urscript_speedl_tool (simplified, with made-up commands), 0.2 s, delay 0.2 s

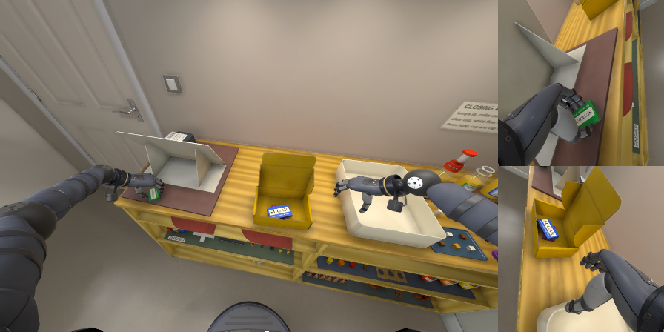R 373 550 350, 0 100 0, -68 0 73, 83, tips 14 -2 125, 21 95 125, 4 96 125, -12 96 122, -27 97 106. L -446 664 465, -4 100 8, -88 0 -47, 41, tips 16 -18 124, 21 -74 125, 4 -75 126, -12 -72 122, -28 -71 109. Base. Head 0 46. Camera 1543, 0 72 70, 100 0 0

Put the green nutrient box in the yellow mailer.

right: speedl(in_tool([0.000, 0.000, 0.000, 0.00, 0.00, 0.00]), a=5)
right: rq_move(36)
right: set_thumb([0.000, 0.000, 0.000])
right: set_index([0.000, 0.000, 0.000])
right: set_middle([0.000, 0.000, 0.000])
right: set_ring([0.000, 0.000, 0.000])
right: set_little([0.000, 0.000, 0.000])
left: speedl(in_tool([0.022, -0.043, -0.161, -0.01, -0.02, -0.09]), a=5)
left: rq_move(185)
left: set_thumb([0.000, 0.000, 0.000])
left: set_index([0.000, 0.000, 0.000])
left: set_middle([0.000, 0.000, 0.000])
left: set_ring([0.000, 0.000, 0.000])
left: set_little([0.000, 0.000, 0.000])
set_base([0.000, 0.000, 0.00])
set_head([0.00, 0.00])
